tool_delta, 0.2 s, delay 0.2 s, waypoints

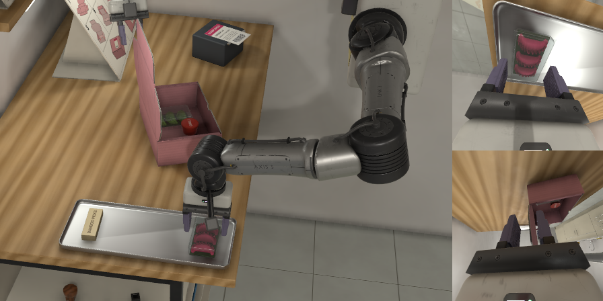R -195 951 1708, 14 89 -43, 96 -3 26, 32. L 13 1071 1152, -1 100 0, -100 -1 10, 67. Base. Camera 1123, 3 60 80, 100 -5 0

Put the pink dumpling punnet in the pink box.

R500499499 L500500520500500499508 B500500500
